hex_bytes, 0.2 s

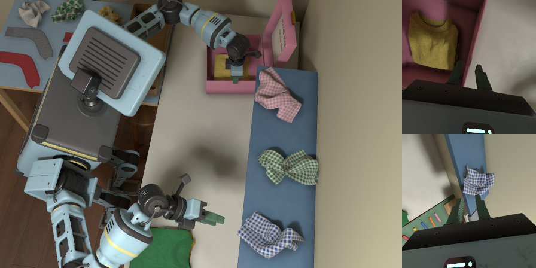R 34 1200 311, 81 57 -11, 57 -82 -8, 29. L 132 1490 994, 1 100 1, -1 1 -100, 31. Base. Camera 2399, -1 90 44, 100 1 0

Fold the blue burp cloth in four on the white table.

800800800800800800BBB7F67FE701800800800B8F800800800
